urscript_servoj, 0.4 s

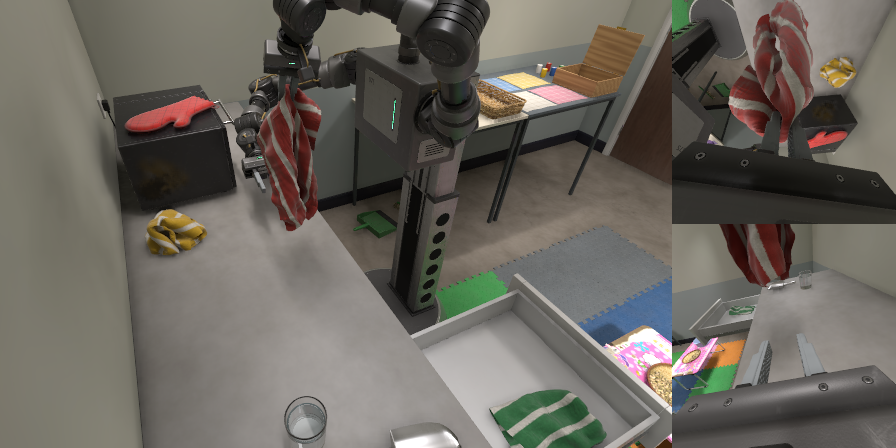R joints 69 36 -86 103 -18 18 63, 514 12 1068, 0 97 -25, 100 1 3, 36. L joints 147 30 -115 88 -69 59 53, 495 178 1407, 4 -42 -91, 95 -25 16, 12. Torso joints 807. Camera 766 1016 1739, -33 -70 -63, -90 43 0
servoj([1.2006, 0.6297, -1.4943, 1.7913, -0.3203, 0.3071, 1.0972]) # right
rq_move(172) # right
servoj([2.5738, 0.5214, -2.0019, 1.5362, -1.1961, 1.0329, 0.9293]) # left
rq_move(228) # left
set_torso([0.807])

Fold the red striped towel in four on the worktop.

servoj([1.2021, 0.6138, -1.4878, 1.7540, -0.3116, 0.3359, 1.0740]) # right
servoj([2.6016, 0.5133, -2.0435, 1.5483, -1.1665, 1.0540, 0.7309]) # left
rq_move(238) # left
